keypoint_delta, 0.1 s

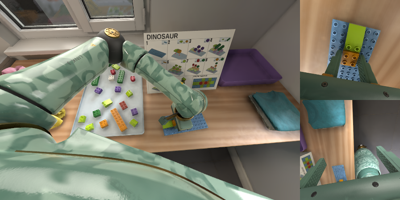R 558 151 72, 0 100 0, 24 0 -97, 110. L 125 478 140, 1 100 0, -17 0 99, 35. Base. Camera 508, 0 87 49, 100 0 0

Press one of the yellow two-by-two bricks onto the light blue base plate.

R500500500 L500498500 B500500500
